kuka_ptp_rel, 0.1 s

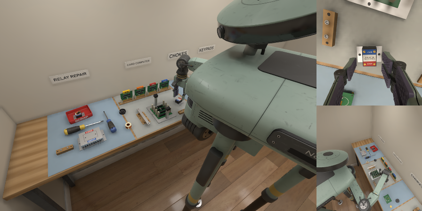R joints 105 101 -81 124 -79 92 -70, 518 -271 56, 0 -5 -100, 100 0 0, 52. Torso joints 593. Base. Camera 66 419 637, 53 -56 -64, -71 -70 3

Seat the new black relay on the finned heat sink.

PTP_REL {A1 -0.13, A2 -0.45, A3 -0.78, A4 0.24, A5 -0.82, A6 -0.45, A7 -0.42}
